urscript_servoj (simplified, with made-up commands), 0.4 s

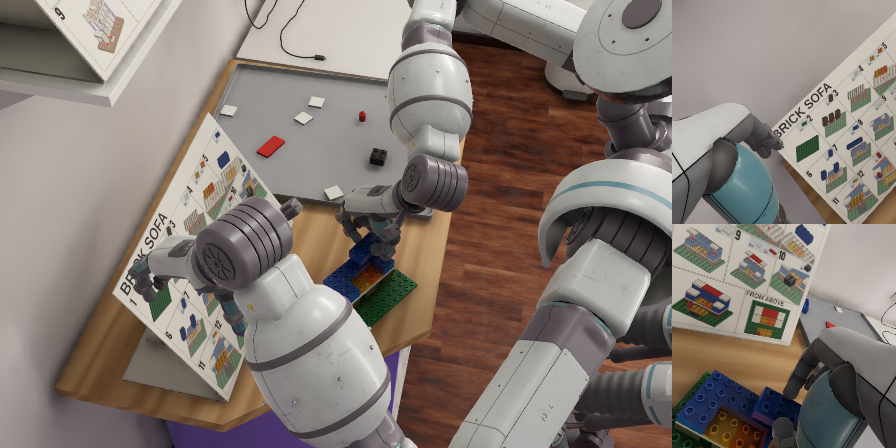R joints 139 -1 -98 120 71 -100 134, 503 223 78, -1 3 -100, 97 -25 -2, 14, tips 24 33 134, 26 79 136, 9 56 78. L joints 52 76 27 108 79 -100 12, 578 605 303, 0 0 -100, -100 0 0, 119, tips 21 14 152, 30 -130 154, 6 -130 154. Torso joints 290. Base. Camera 107 1064 1183, 32 -58 -75, -87 -49 1
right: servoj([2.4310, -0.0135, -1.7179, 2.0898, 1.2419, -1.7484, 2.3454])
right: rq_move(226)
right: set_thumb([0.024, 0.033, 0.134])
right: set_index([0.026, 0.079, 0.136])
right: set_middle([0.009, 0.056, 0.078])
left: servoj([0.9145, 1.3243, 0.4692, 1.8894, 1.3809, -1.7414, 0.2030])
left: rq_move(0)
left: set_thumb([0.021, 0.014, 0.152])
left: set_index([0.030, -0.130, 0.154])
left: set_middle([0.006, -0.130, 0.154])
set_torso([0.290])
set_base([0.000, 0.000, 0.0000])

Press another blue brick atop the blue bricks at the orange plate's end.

right: servoj([2.4201, -0.0261, -1.7244, 2.0777, 1.2457, -1.7629, 2.3786])
right: rq_move(255)
right: set_thumb([0.026, 0.043, 0.130])
right: set_index([0.028, 0.067, 0.131])
left: servoj([0.9142, 1.3230, 0.4702, 1.8897, 1.3808, -1.7415, 0.2030])
set_base([0.000, 0.000, 0.0001])
